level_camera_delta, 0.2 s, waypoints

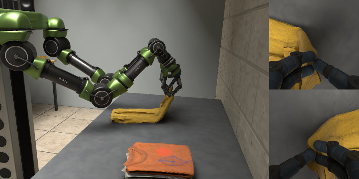R 185 311 1085, 4 100 5, -98 3 18, 0, tips 0 -6 142, 12 8 145, -12 8 145. L 194 305 1224, 7 100 -5, 99 -7 14, 0, tips 0 6 143, 12 -7 145, -12 -6 145. Base. Camera 1268, 0 26 97, 100 -1 0

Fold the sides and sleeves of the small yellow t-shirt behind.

R496497500499500500500t500507497i500494498m500494497 L493496500500500500501t500498499i500502499m500501499 B500500500
